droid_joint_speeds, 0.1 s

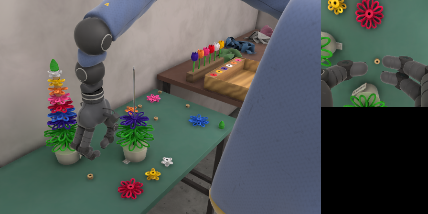R joints 111 -7 -111 108 -62 12 98, 531 252 127, 0 -1 -100, -29 96 0, 22, tips 0 -23 159, 15 22 160, -15 22 160. Torso joints 591. Camera -119 553 674, 67 -56 -49, -63 -78 3

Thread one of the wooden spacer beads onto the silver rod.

[-0.15, -0.18, -0.26, -0.36, 0.18, -0.04, -0.18, 0.85, 0.000, 0.000, 0.000, 0.000, 0.000, 0.000, 0.000, 0.000, 0.000, -0.008]
